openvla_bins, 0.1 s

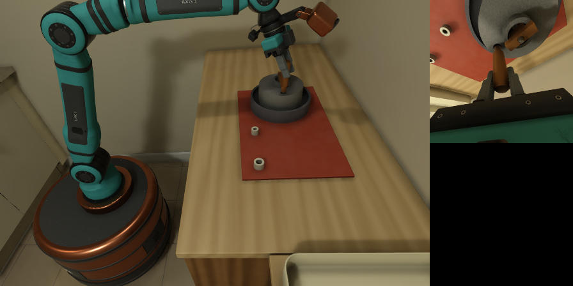R 226 -221 783, 44 79 43, 53 -61 58, 25. Camera 567, -9 -73 -68

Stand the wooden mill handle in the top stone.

128 131 131 128 128 128 0
